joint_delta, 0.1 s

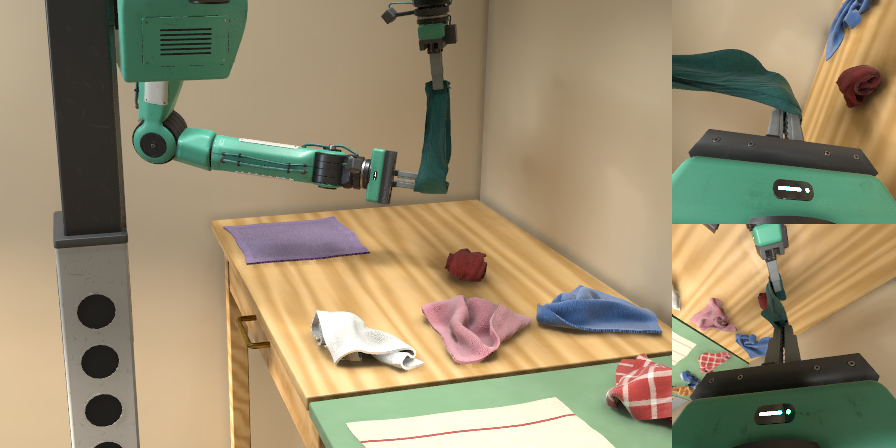R joints 90 -1 -98 78 85 -85 -72, 585 121 524, 10 -7 -99, 47 88 -2, 4. L joints -7 15 -22 96 -68 4 3, 564 113 318, 88 -46 -10, -19 -17 -97, 4. Torso joints 885. Base. Camera -136 -1748 846, 25 92 -30, 97 -26 0

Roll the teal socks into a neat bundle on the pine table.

R498499502493504499493499 L503505495500461496456497 B500500500
